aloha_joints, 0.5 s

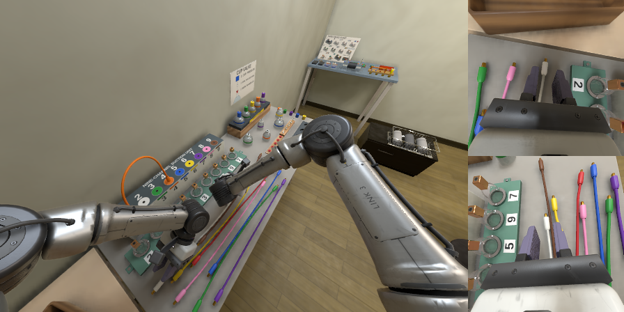R joints 100 24 -130 103 53 -94 -37, 566 -230 59, 47 -66 -59, -82 -58 0, 27. L joints 102 4 -132 100 119 -98 20, 383 115 58, -39 71 -59, 87 49 0, 27. Torso joints 418. Base. Camera 232 -34 606, 62 -30 -73, -43 -90 0
[1.782, 0.072, -2.296, 1.740, 2.084, -1.719, 0.357, 0.29, 1.742, 0.413, -2.264, 1.803, 0.933, -1.638, -0.654, 0.29, 0.418, 0.000, 0.000, 0.000]

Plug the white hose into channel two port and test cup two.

[1.747, 0.107, -2.341, 1.788, 2.023, -1.666, 0.375, 0.22, 1.678, 0.451, -2.242, 1.724, 0.858, -1.602, -0.726, 0.19, 0.416, 0.000, 0.000, 0.000]
